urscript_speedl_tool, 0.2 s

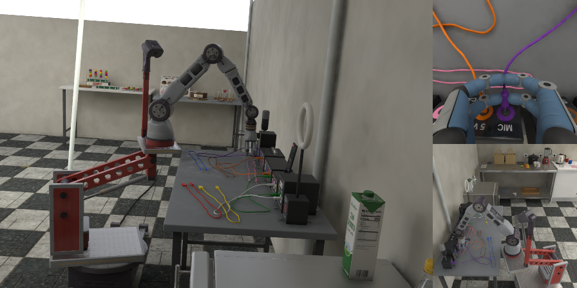R 227 575 2346, 4 100 -6, -1 6 100, 0, tips 19 -7 131, 18 5 131, -18 12 131, -18 -13 131. Base. Camera 1420, 1 21 98, 100 -7 0

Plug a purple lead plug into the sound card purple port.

speedl(in_tool([-0.033, -0.001, 0.002, 0.00, 0.00, 0.00]), a=5)
rq_move(255)
set_thumb([0.000, 0.001, -0.005])
set_index([0.000, -0.002, -0.005])
set_middle([0.000, -0.002, -0.005])
set_ring([0.000, 0.003, -0.005])
set_base([0.000, 0.000, 0.00])
